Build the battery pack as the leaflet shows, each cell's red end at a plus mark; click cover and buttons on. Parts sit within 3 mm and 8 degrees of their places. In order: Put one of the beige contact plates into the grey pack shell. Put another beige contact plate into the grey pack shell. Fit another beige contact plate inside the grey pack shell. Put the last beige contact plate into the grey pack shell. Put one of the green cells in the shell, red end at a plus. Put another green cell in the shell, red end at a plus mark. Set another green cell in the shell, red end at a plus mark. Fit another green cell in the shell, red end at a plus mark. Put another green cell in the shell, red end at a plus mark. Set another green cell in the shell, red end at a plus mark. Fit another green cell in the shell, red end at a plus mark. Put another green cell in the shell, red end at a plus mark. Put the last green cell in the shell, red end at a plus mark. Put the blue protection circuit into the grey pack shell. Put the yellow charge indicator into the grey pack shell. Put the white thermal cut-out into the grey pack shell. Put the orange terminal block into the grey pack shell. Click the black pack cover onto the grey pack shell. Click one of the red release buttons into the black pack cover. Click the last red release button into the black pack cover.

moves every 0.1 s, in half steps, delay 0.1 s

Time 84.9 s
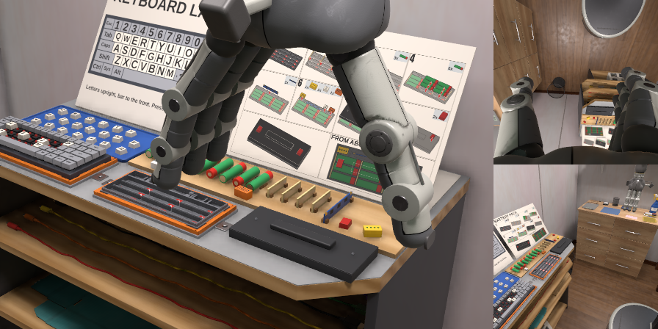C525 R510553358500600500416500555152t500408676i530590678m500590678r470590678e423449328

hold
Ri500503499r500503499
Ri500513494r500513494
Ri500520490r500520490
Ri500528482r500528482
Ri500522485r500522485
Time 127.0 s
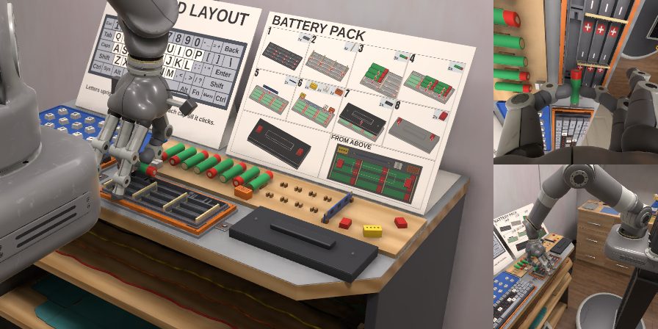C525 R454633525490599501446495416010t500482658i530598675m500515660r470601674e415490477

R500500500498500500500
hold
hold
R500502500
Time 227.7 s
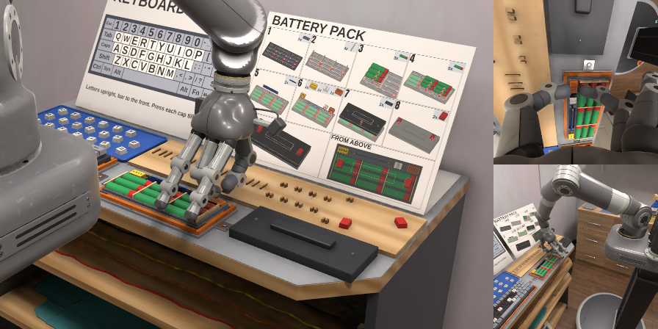C525 R494633503492599488445486418013t500481658i530621661m500517660r470621661e431500485

R587496436506500496500i500505496r500503497
R587496434506500498500i500504496
R587496434504500498500
R583498438504502496500r500503497
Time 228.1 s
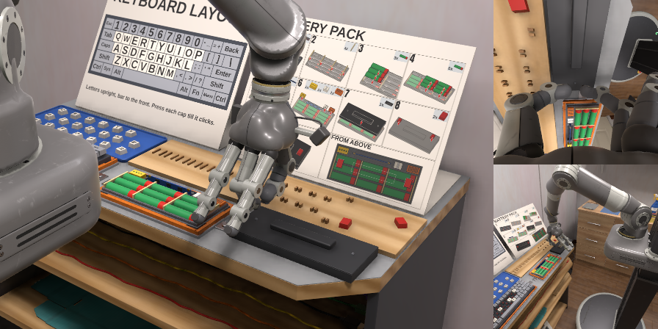C525 R513633489494599492444490417013t500481658i530624658m500517660r470622659e446498483

R561498455504502496500r500504496
R537498473
R516498490
R504500498r500503497
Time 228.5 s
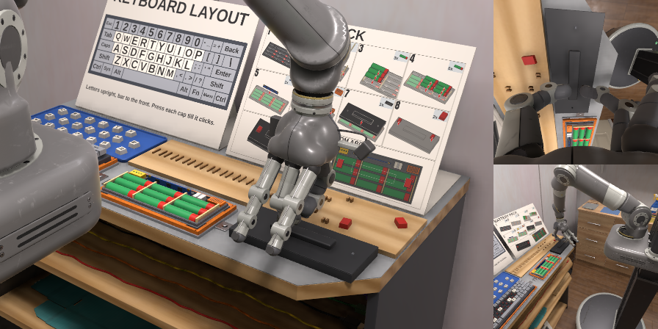C525 R524632480495600494444493418013t500481658i530625657m500517660r470622660e454497481

R500500500
hold
R500502500t500496500m500504500
R500512502t500495500r500503497
R500522504m500504500
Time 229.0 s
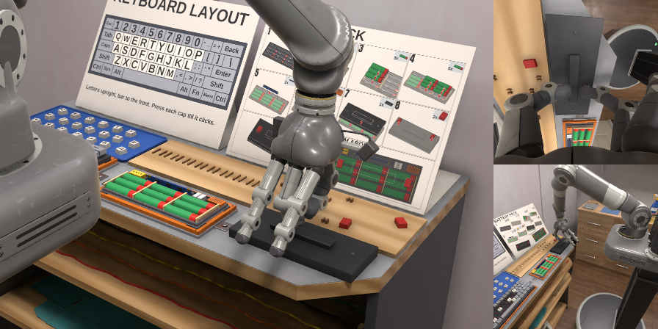C525 R524633480496600494444493418016t500479658i530625657m500519660r470621660e454498482

R500526502
R500524500r500503497
R500516500
R500510500r500503497
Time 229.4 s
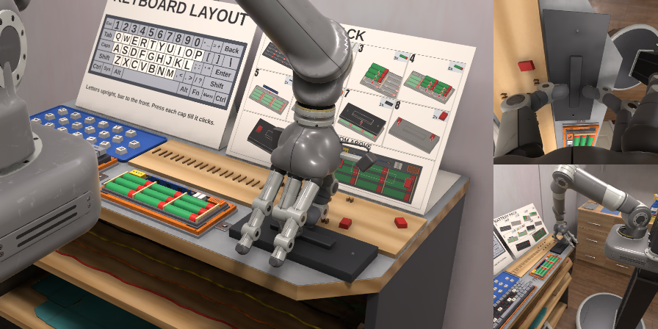C525 R524638480496600494444492418022t500476657i530625657m500522660r470619662e456501483

Rr500503497
Rr500503497
Rr500507494
hold
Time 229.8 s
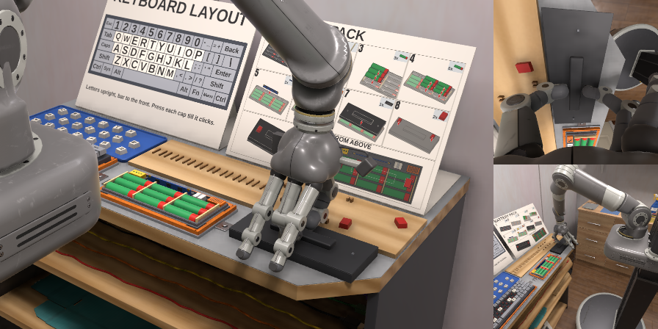C525 R524639480496600494444493418023t500476657i530625657m500522660r470617663e456502483

Rt500504500m500496500r500507494
Rt500505500m500495500
Rm500495500
Rt500504500m500495500
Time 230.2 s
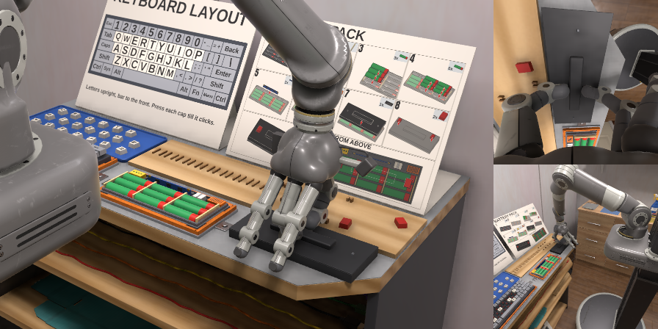C525 R524639480496600494444493418017t500479658i530625657m500519660r470624657e456502483

Rt500500499i500499501m500497498
Rt500501499i500495504m500495497r500497502
Ri500493506r500495504
Rt500503499i500493506m500495498r500495505
Ri500494505r500492506
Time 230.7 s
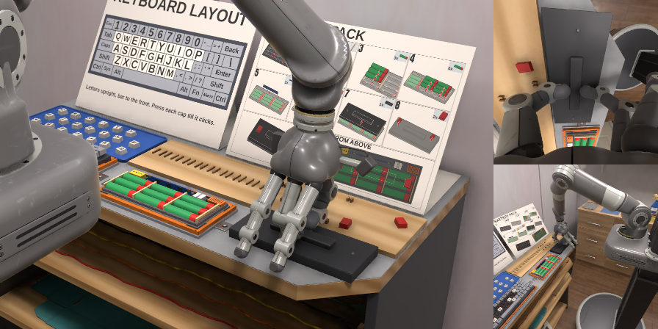C525 R524639480496600494444493418015t500479658i530620661m500517659r470621660e456502483

R502498500i500493505
R502494500i500494504r500497502
R500488500i500495503
R500482500t500504498i500496502m500494498r500506496
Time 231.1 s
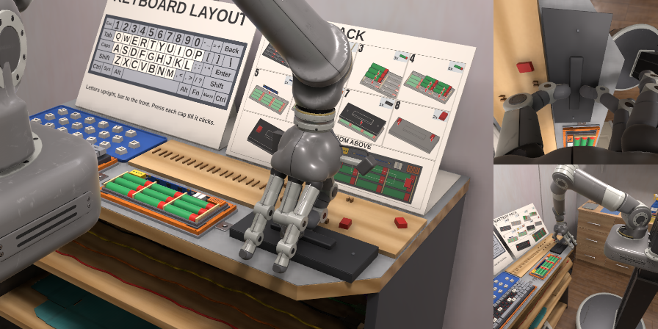C525 R525638480496600494444493418015t500479658i530612666m500517660r470610669e455501483

R500478500i500496503r500504497
R498474500t500505498i500495504m500493497r500502498
R484474508t500506497i500495504m500492496r500499501
R462478519500498500500i500493504m500491496r500495503
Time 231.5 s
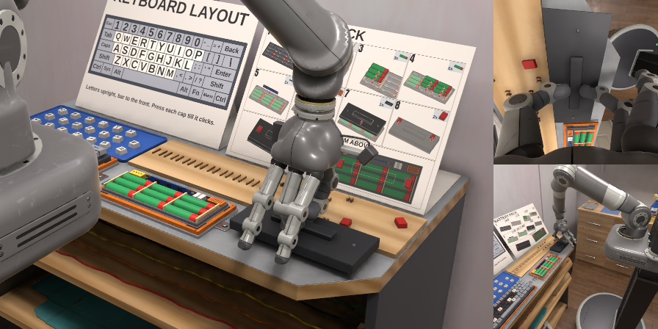C525 R524633481496600494443493418014t500479658i530608670m500517660r470613666e453497481

R429486538t500507497m500490495r500493505
R399494552i500496502
R385498560i500495503r500494504
R385500560500500500500t500507496i500494503r500497502
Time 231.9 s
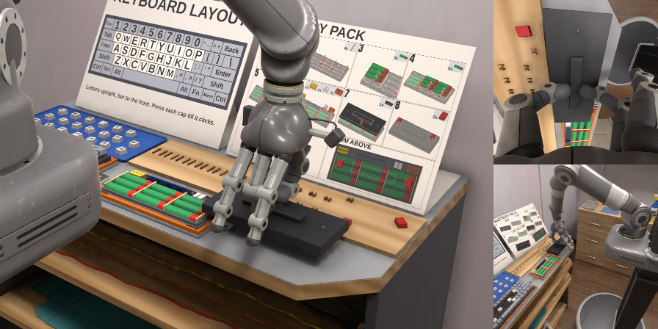C525 R507630490496600494444493417014t500479658i530602673m500517661r470607671e436494481

R387500560
R385498558
R385498558500500500500e408506486
R391498556
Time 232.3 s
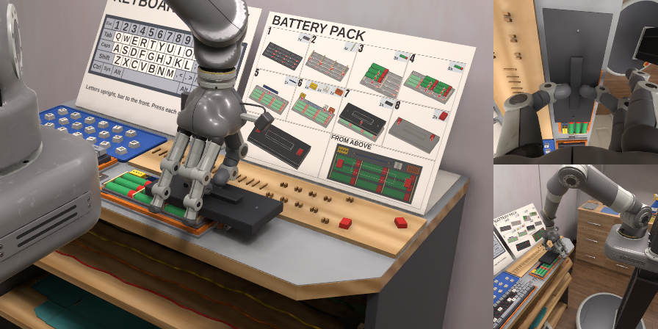C525 R482630504496600494444493418014t500479658i530596676m500517661r470605672e415494479

R419500542i500498500
R451500525
R480500512
hold
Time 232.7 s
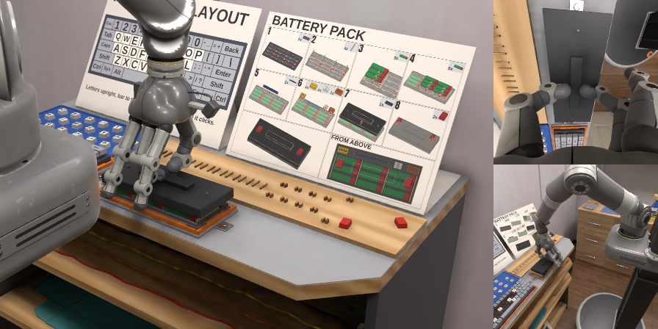C525 R466630512497600494444494418014t500479658i530594676m500517661r470605672e406495477

hold
hold
R500506498
R500512498
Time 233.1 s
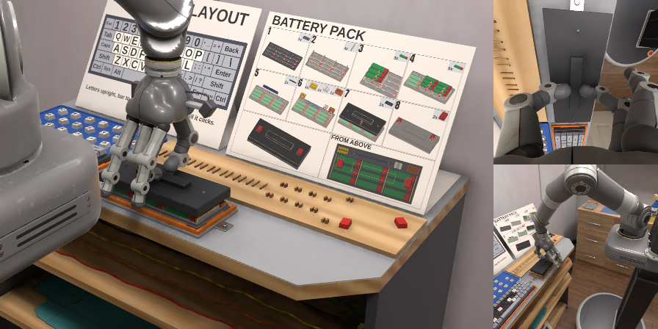C525 R466630512497600495444494418014t500479658i530594676m500517661r470605672e406495478

R502514500
R502512500
R502510500
R500508500
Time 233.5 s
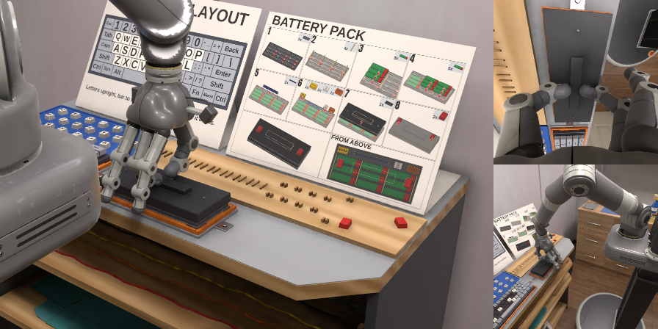C525 R466633512496600494444493417014t500479658i530594676m500517661r470605672e407497479

R500506500
R500506500
hold
hold
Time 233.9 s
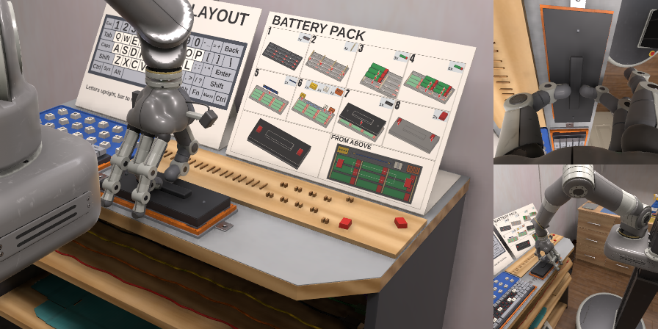C525 R466635512496600495444493417014t500480658i530594676m500517661r470605672e407498479

R500504500t500508496i500502500m500487494
R500508500t500512493m500482490
R500510500t500513493m500481489
R500514500i500499500m500480489
R500516500
R500518498
R500520498
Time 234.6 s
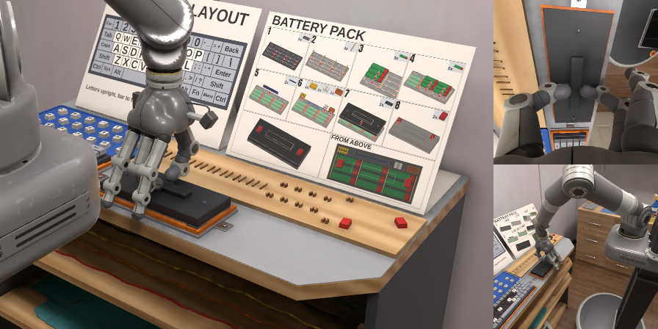C525 R467635512497600495444494417015t500480657i530595676m500518660r470605672e407498480

hold
R500518498
hold
R500512498
R500506498
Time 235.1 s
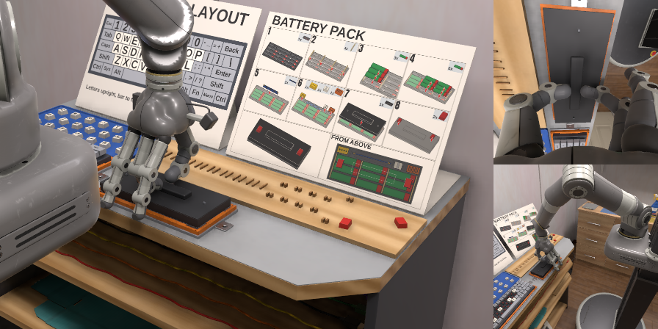C525 R467635512497600495444494417015t500480657i530595676m500518660r470605672e407498480

R500502498
R500498498
R500498498
hold
hold
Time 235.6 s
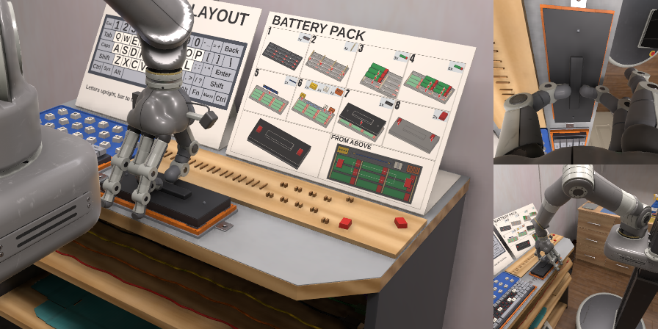C525 R466635512496600495444494417014t500480658i530595676m500517661r470605672e407498479

Rt500506497m500489495
R500498498t500500499m500499500
R500492498t500498500m500502500
R504484498t500497500m500504500
R518476496t500496500m500505500
R540476491500498500500i500513493m500505500r500509494
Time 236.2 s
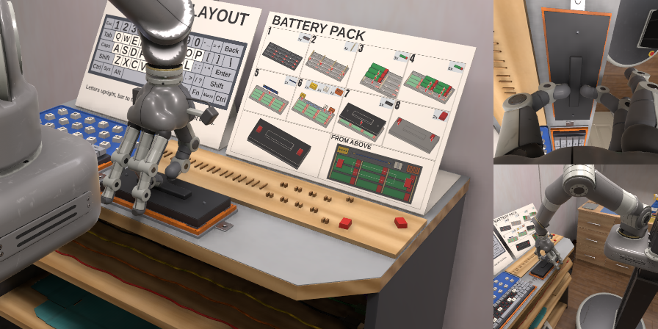C525 R468632512497600495444494417019t500477658i530595676m500520661r470605672e408496478

R576488482500496502500i500517491m500503499r500514490
R608502476500494502500i500521487r500514490
R623508473500494500500i500517488r500510491
R623508471500494500500t500501500i500513490r500506495
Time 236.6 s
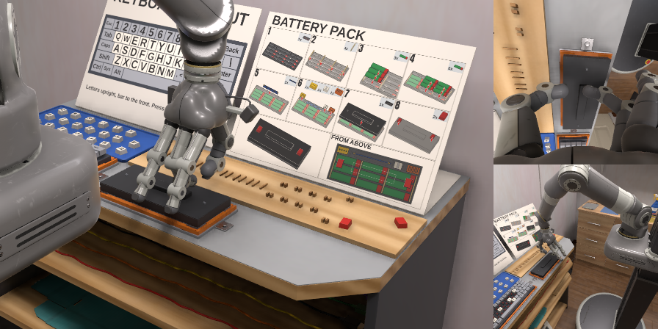C525 R489631507496600494447493415024t500475658i530615664m500522660r470619662e424496482

R621508469500494500500i500509493r500506495
R623508471500494498500t500501500i500504497
R623508471500492498500i500503498
R621508471500494500500
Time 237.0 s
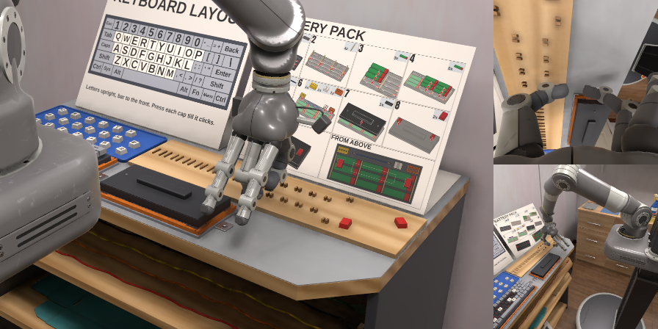C525 R516633500496600494452493413023t500476658i530624657m500522660r470624657e445501485

R621506471502494500500
R617508471502494498500
R588506478
R552502487500498498500
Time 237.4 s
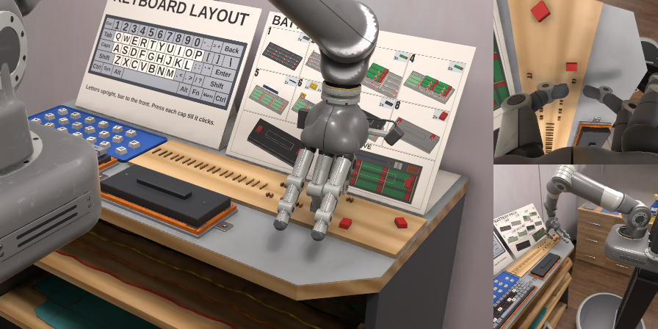C525 R540634493496600494455493411023t500476658i530625657m500522660r470624657e464507483

R522500496
hold
hold
hold
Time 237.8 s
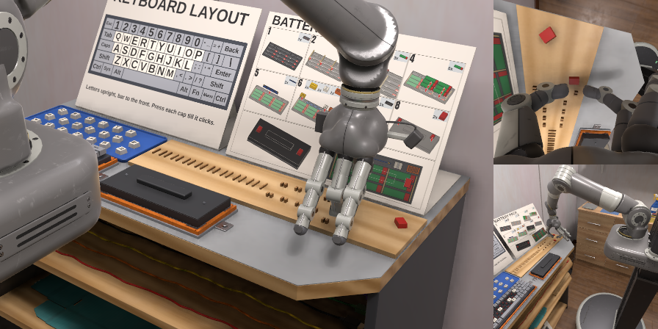C525 R543634493497600494456493411023t500476658i530625657m500522660r470624657e466508483

R498510502
R500522502
R500526500
R500522500
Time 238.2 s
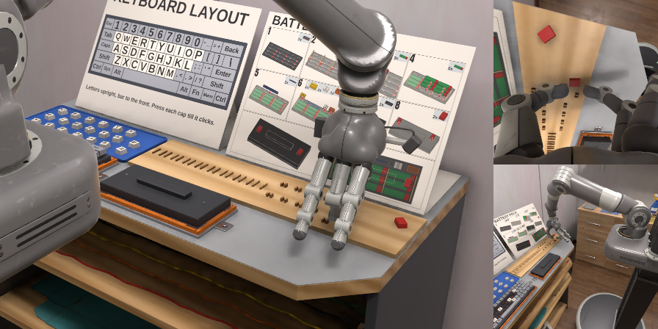C525 R543638493497600494456493411023t500476658i530625657m500522660r470624657e467511483

R500516500
R500512500
hold
hold
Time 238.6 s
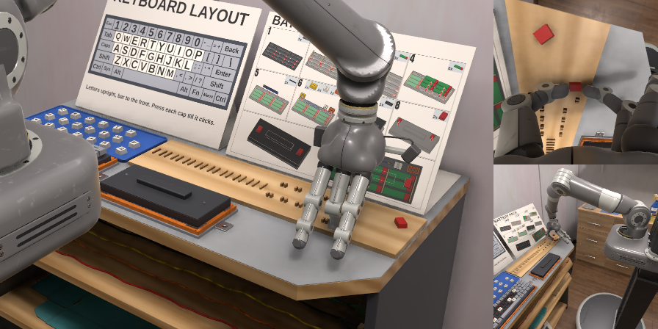C525 R543641493497600494456493411023t500476658i530625657m500522660r470624657e467512484

hold
Rt500505500m500495500
hold
Rm500495500
Rt500504500m500495500
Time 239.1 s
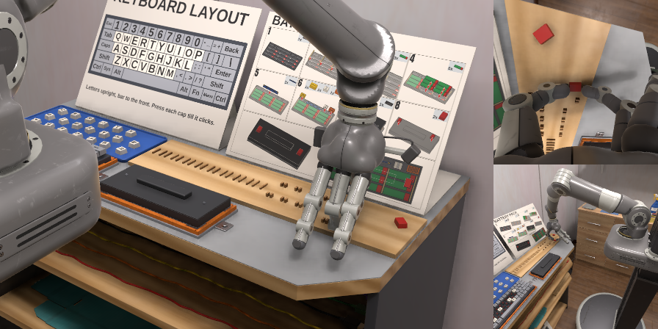C525 R543641493497600494456493411016t500480658i530625657m500519660r470624657e467512484

Rt500499500m500499500
Rt500500499i500498501m500497499
Rt500501498i500494505m500495497r500496503
Ri500493506r500493506
Rt500503499i500492506m500495498r500492506
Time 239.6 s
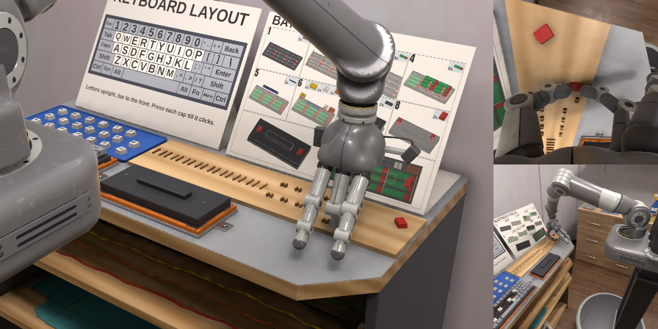C525 R543641493497600494456493411014t500480658i530620660m500517660r470619662e467512484

Rt500504498i500492506r500495504
R500498500i500492506m500495498r500495503
R500496500i500492505r500497502
R500492500i500492505m500494497r500498501
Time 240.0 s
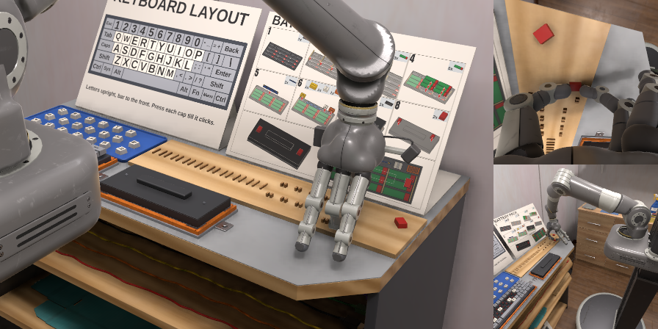C525 R543640493497600494456493411014t500480658i530611667m500517660r470608670e467512483

R500486500i500492505r500501500
R492478500i500492505
R476472503i500492505
R446472505500504500500i500492504r500500499
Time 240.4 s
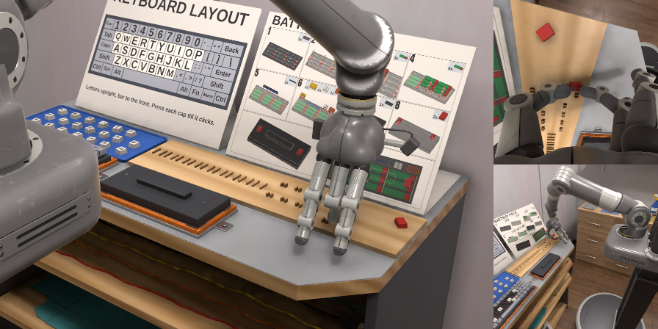C525 R541636493497600494456493411014t500480658i530602673m500517660r470608670e464508483

R412480510500506500500r500497502
R392488510500508500500r500495503
R386490510500508500500i500497501r500494504
R388488510498508500500r500497502
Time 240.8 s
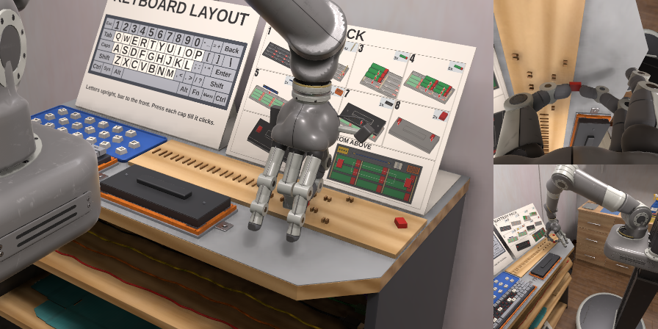C525 R519632496497600495451494413014t500480658i530596676m500517660r470604673e447499484

R386488510498508502500
R386488512500506502500
R386490510500508500500r500501499
R404492508
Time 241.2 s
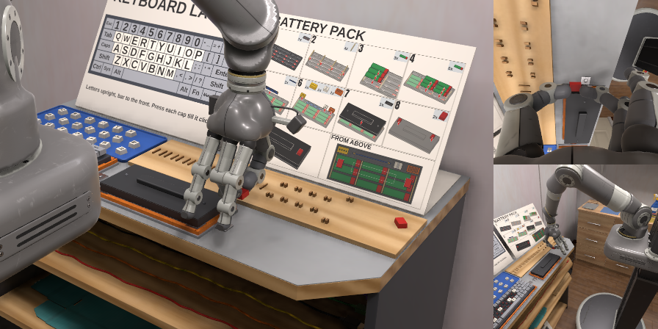C525 R494630499497600495446495416014t500480658i530594676m500517660r470603673e427493481

R434494507498504502500
R468496505r500498501
R490500500
hold
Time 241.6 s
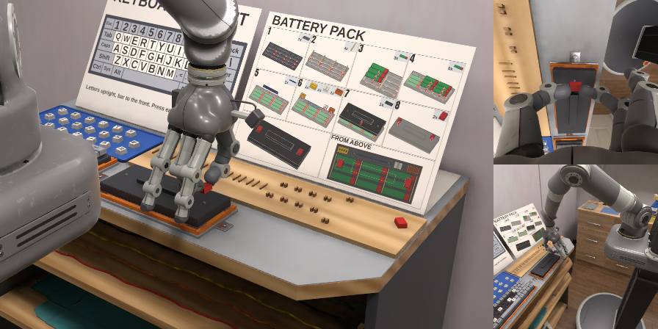C525 R485629500497600495444494417014t500480658i530594676m500517660r470602674e420491479

R500500500
hold
R500506500
R500518502
R502522502498500502500
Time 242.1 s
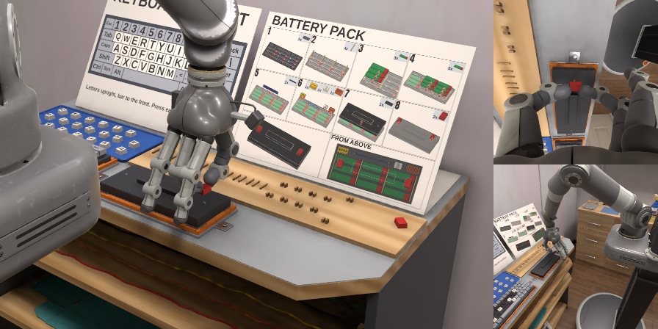C525 R484631500496600494444493417014t500480658i530594676m500517660r470601674e421493480

R502518502
R500514500
R498510500
R500506500
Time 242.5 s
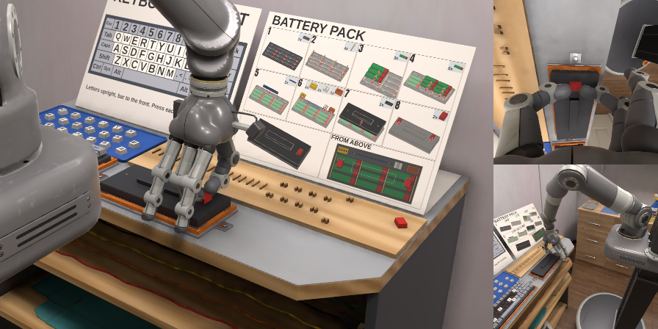C525 R484634500495600494444492417014t500480658i530594676m500517660r470601674e422495481

R502504500
hold
hold
R500500500
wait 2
R500502500
R500506500
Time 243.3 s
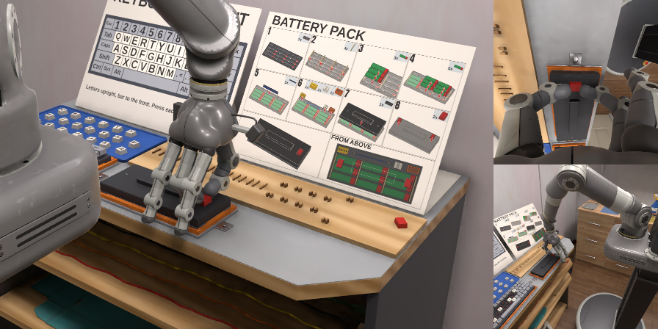C525 R485635500495600494444492417014t500480658i530594676m500517660r470601674e422496482

R500506500
R500508500
R500510500
R500510500
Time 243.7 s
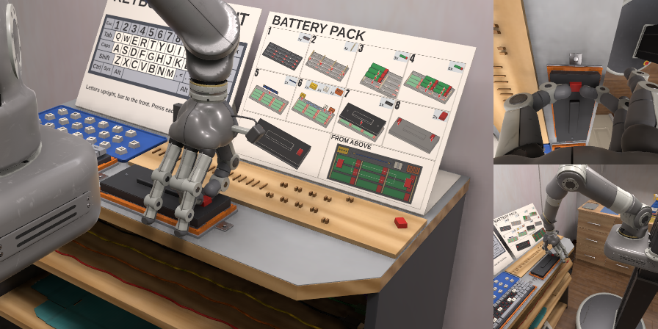C525 R485635500495600494444492417014t500480657i530594676m500517659r470601674e423496482

R500510500
R500508500
R500504500
R500500500
R500496500
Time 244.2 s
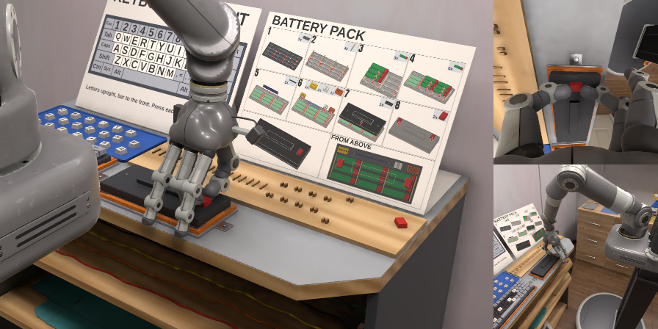C525 R485636500495600494444492417014t500480657i530594676m500517659r470601674e423496482

R500494500
hold
hold
hold
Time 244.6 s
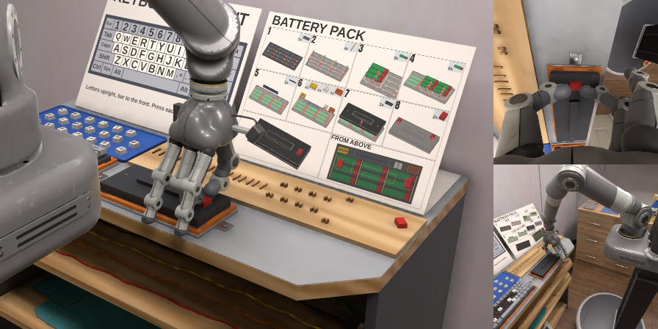C525 R485635500495600494444492417013t500480658i530594676m500517660r470601674e422496482

Rt500502499m500497498
Rt500499500m500499500
Rt500498500m500502500
Rt500497500m500503500
hold
Rt500499500i500514493r500511493
R500496500i500517491r500514491
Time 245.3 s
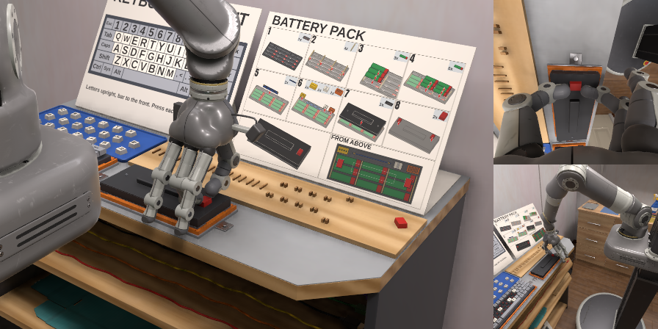C525 R485635500495600494444492417018t500478658i530594676m500519660r470601674e422495482

R500488500i500517490r500518487
R510480498500498498500i500516489r500513490
R526476497500494500500i500514490r500510492
R560482497500486500500i500511492r500506495
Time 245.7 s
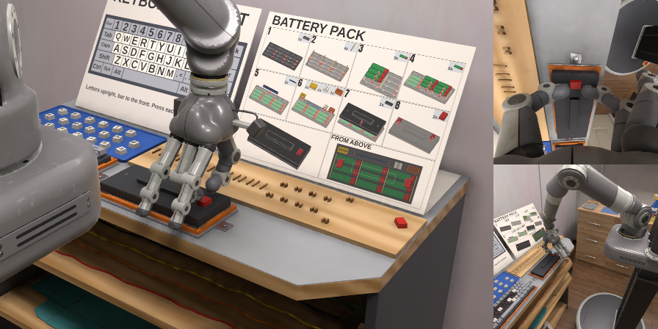C525 R486632500496600494445493417019t500478657i530616664m500520660r470619661e423493481

R602494496500476500500i500506495r500504497
R626506493500468500500
R630508491500466500500i500501499
R628508491502468500500i500502498
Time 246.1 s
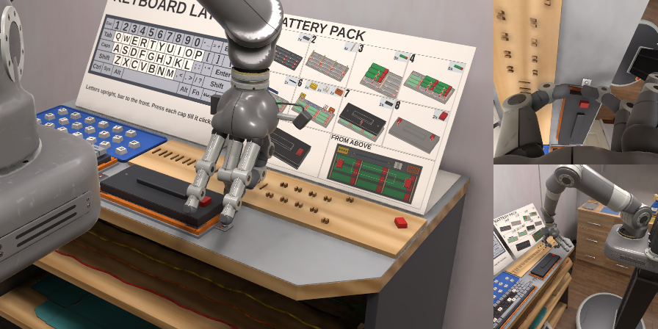C525 R509631498497600493463492407019t500478657i530622659m500520660r470625657e443497483

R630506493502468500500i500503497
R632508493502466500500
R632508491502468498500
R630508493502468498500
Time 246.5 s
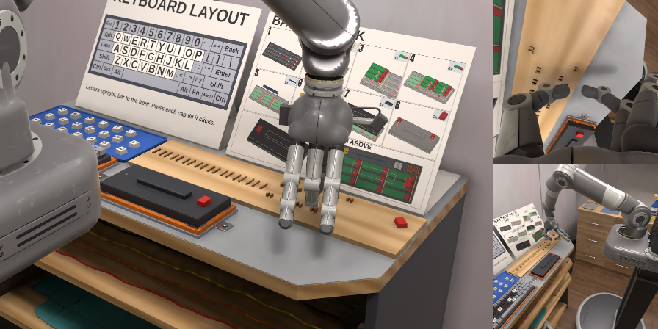C525 R537633496498600492488492401019t500478657i530622659m500520660r470625657e466504481

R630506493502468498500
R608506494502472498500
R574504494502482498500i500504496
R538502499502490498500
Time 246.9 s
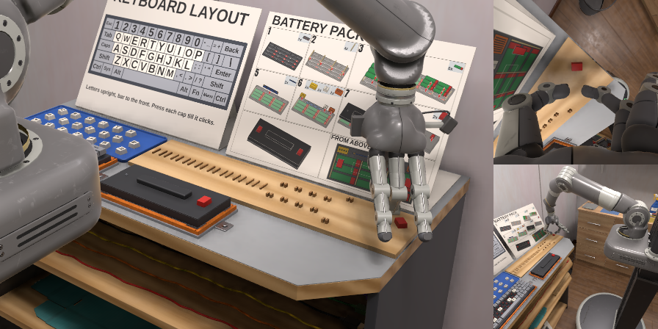C525 R563634494500600492510492401019t500478657i530622659m500520660r470625657e483513476

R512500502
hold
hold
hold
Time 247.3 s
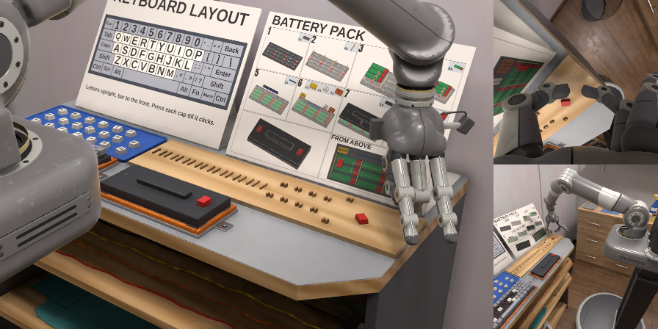C525 R566634494501600493513493401019t500478657i530622659m500520660r470625657e484514475

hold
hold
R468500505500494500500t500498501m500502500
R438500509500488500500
